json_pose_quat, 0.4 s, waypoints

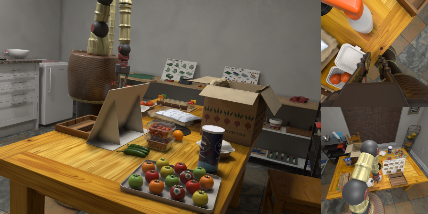R 366 -101 947, 0 -1 -100, -66 -75 1, 24. Base. Camera 1622 -1582 1302, -52 83 -22, 83 55 11
{"arm": {"position": [0.366, -0.101, 0.947], "rotation": [0.003, 0.935, -0.353, -0.001], "gripper": 0.024}, "base": [0.000, 0.000, 0.000]}

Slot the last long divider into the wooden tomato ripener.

{"arm": {"position": [0.396, 0.052, 0.937], "rotation": [0.000, 0.973, -0.229, 0.001]}}
